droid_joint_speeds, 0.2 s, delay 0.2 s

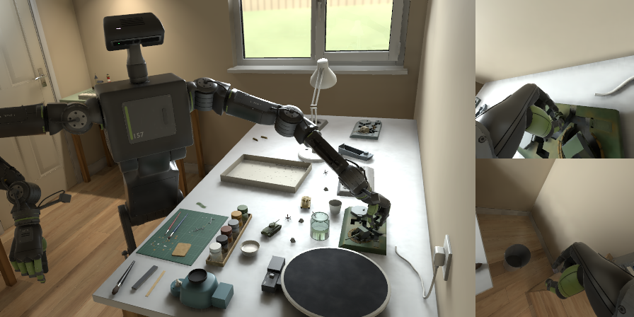R joints 9 99 -43 129 32 -41 78, 358 -398 902, -1 0 -100, 99 -17 -1, 12, tips 15 28 124, 15 66 125, 7 43 74, -10 40 66, -22 39 59. L joints 64 51 -93 40 55 -58 93, 512 626 792, -1 0 -100, -12 -99 0, 7, tips 16 -30 124, 16 -61 126, 7 -45 63, -10 -42 57, -22 -42 51. Torso joints 461. Base. Camera 1334 -228 1567, -84 36 -41, 42 90 -7

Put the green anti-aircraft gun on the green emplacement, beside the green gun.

[-0.01, -0.02, -0.01, -0.01, -0.02, 0.00, 0.00, 0.87, 0.000, 0.000, 0.000, 0.000, 0.000, 0.000, 0.000, 0.000, 0.000, 0.000, 0.000, 0.000, 0.000, 0.000, 0.000, 0.29, 0.51, -0.23, 1.16, -0.14, -0.45, 0.51, 0.77, -0.001, -0.005, 0.000, -0.001, -0.005, 0.000, 0.000, 0.005, 0.015, 0.000, 0.000, 0.010, -0.003, 0.006, 0.017, 0.007, 0.000, 0.000, 0.00]
